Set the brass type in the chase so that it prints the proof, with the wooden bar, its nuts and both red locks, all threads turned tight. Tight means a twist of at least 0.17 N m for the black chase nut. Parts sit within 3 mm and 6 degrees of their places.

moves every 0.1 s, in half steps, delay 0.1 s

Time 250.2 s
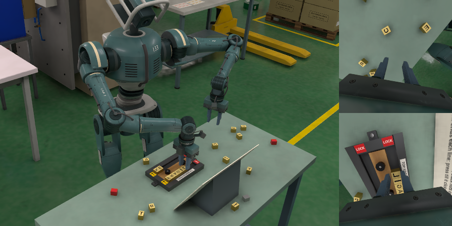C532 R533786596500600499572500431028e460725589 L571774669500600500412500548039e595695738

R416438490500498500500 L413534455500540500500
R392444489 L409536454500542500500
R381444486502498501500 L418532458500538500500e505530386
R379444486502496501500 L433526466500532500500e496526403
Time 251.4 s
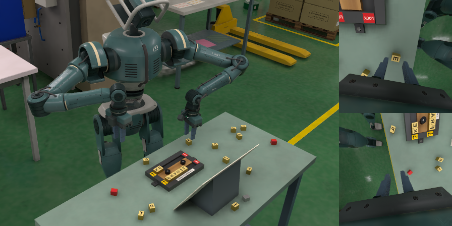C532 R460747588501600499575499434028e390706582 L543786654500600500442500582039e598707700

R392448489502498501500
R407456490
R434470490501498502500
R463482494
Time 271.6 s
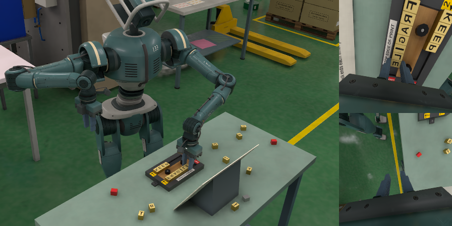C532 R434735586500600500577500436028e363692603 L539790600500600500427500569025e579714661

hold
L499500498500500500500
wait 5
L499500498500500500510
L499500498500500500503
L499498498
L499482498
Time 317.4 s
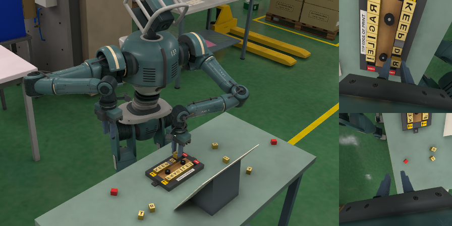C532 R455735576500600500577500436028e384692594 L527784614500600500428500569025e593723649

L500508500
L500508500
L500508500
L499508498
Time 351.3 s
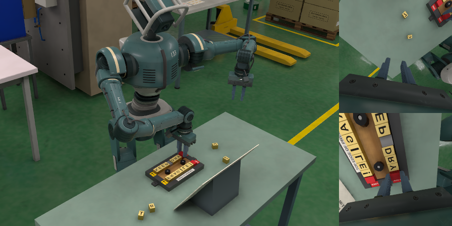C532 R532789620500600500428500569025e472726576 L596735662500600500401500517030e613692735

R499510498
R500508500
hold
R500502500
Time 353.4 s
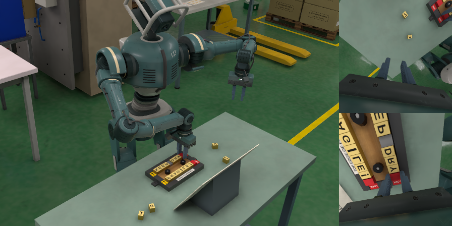C532 R532791620499600500428500569027e473727576 L596735662500600500401500517030e613692735

hold
R501496502500498500525
R501480502
R499458502
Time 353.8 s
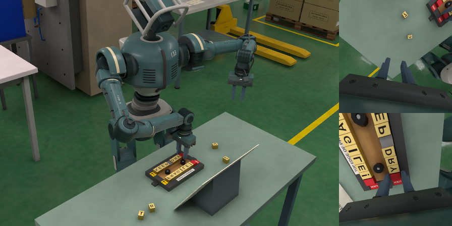C532 R532790619499600500427500569032e472727576 L596735662500600500401500517030e613692735

R488432514
R476414532
R463416551
R457428559
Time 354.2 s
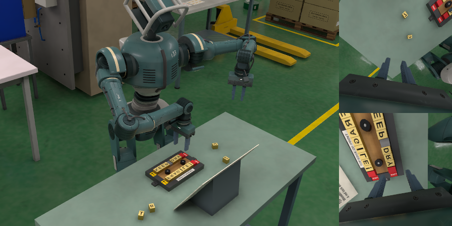C532 R530776623500600500427500568055e474721574 L596735662500600500401500517030e613692735

R465452544
R479472527
R489486514
R496494507
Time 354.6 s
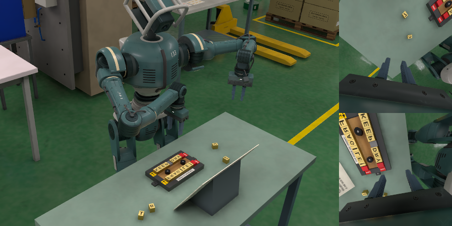C532 R523765633500600500427500569055e477718574 L596735662500600500401500517030e613692735

hold
hold
hold
hold
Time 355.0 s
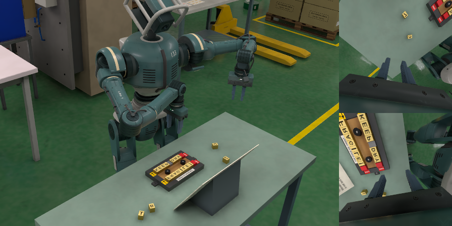C532 R522764634500600500427500569055e478718574 L596735662500600500401500517030e613692735

hold
hold
hold
hold
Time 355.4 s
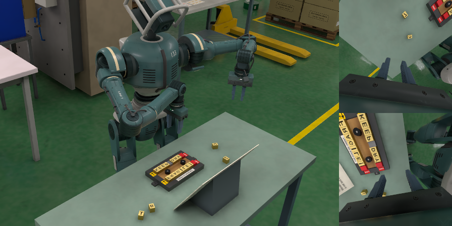C532 R522764634500600500427500569055e478718574 L596735662500600500401500517030e613692735

hold
hold
hold
hold
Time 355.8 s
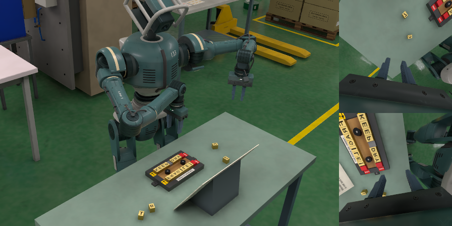C532 R522764634500600500427500569055e478718574 L596735662500600500401500517030e613692735

done
